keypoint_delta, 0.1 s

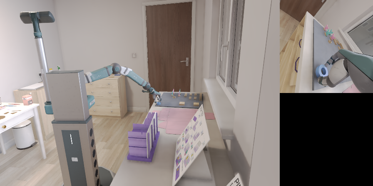R 154 638 1847, 16 99 -5, 80 -10 59, 23, tips 15 20 124, 16 73 125, 7 43 67. Base. Camera 669, -1 28 96, 100 5 0

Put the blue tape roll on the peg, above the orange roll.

R495480497512499508489502491t501514497i501487497m500500497 B500500500
